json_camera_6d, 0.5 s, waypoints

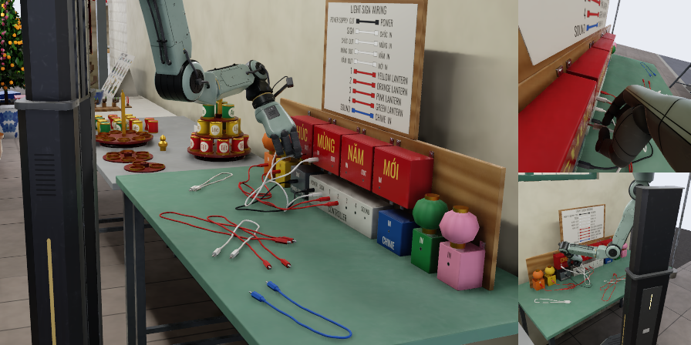R 99 -43 1971, 32 87 38, 24 31 -92, 0, tips 22 43 129, 25 67 131, 8 54 75, -13 51 68. Base. Camera 546, 2 -97 -23
{"arm": {"position": [0.099, -0.043, 1.971], "rotation": [0.918, -0.383, 0.108, 0.239, 0.315, -0.919], "gripper": 0.000, "thumb": [0.022, 0.043, 0.129], "index": [0.025, 0.067, 0.131], "middle": [0.008, 0.054, 0.075], "ring": [-0.013, 0.051, 0.068]}, "base": [0.000, 0.000, 0.000]}

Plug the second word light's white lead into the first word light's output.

{"arm": {"position": [0.103, -0.044, 1.973], "rotation": [0.917, -0.384, 0.107, 0.239, 0.315, -0.919], "gripper": 0.000, "thumb": [0.026, 0.066, 0.115], "index": [0.029, 0.047, 0.118], "middle": [0.008, 0.054, 0.075], "ring": [-0.013, 0.052, 0.068]}, "base": [0.000, 0.000, 0.000]}
